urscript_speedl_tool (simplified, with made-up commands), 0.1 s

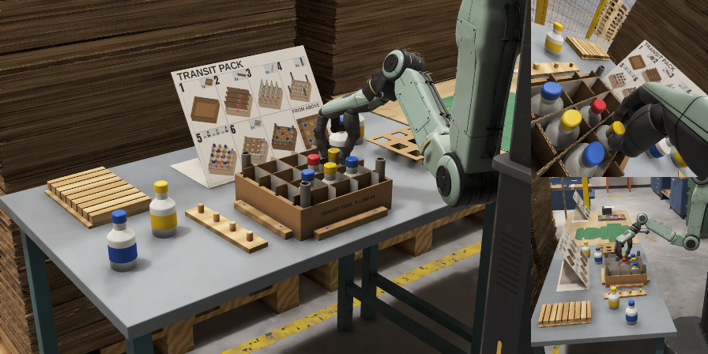R 147 660 1685, -11 99 7, -84 -13 53, 20, tips 20 34 149, 31 73 150, 8 72 150, -13 52 68. Base. Camera 780, -1 39 92, 100 2 0

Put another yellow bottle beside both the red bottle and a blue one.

speedl(in_tool([0.000, 0.000, 0.000, 0.00, 0.00, 0.00]), a=5)
rq_move(243)
set_thumb([-0.010, -0.100, 0.030])
set_index([0.010, 0.050, 0.020])
set_middle([0.000, 0.040, 0.020])
set_ring([0.000, 0.000, 0.000])
set_base([0.000, 0.000, 0.00])
